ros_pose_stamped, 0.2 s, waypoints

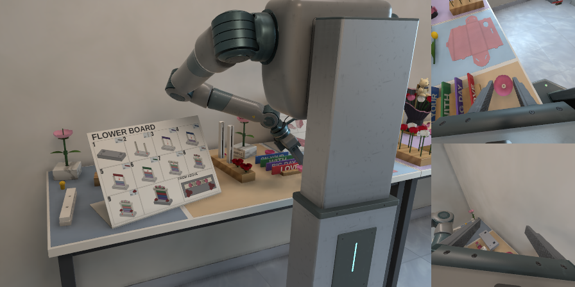R 658 -130 484, 51 79 -35, 76 -60 -25, 128. L 326 -177 70, -8 -60 -79, -99 14 0, 55. Base. Camera -806 600 585, 90 -32 -31, -33 -94 1
right_pose: {position: {x: 0.6578, y: -0.1304, z: 0.4843}, orientation: {x: -0.767, y: -0.295, z: -0.459, w: 0.337}}
right_gripper: {position: 0.1280}
left_pose: {position: {x: 0.3257, y: -0.1769, z: 0.0701}, orientation: {x: 0.623, y: -0.713, z: 0.211, w: 0.243}}
left_gripper: {position: 0.0549}
base: {forward: 0.0000, left: 0.0000, turn_left: 0.000}

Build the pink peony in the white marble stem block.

right_pose: {position: {x: 0.6578, y: -0.1308, z: 0.4843}, orientation: {x: -0.767, y: -0.295, z: -0.459, w: 0.336}}
left_pose: {position: {x: 0.3761, y: -0.2512, z: 0.2201}, orientation: {x: 0.703, y: -0.635, z: 0.239, w: 0.213}}
left_gripper: {position: 0.0519}
base: {forward: 0.0000, left: -0.0001, turn_left: -0.001}
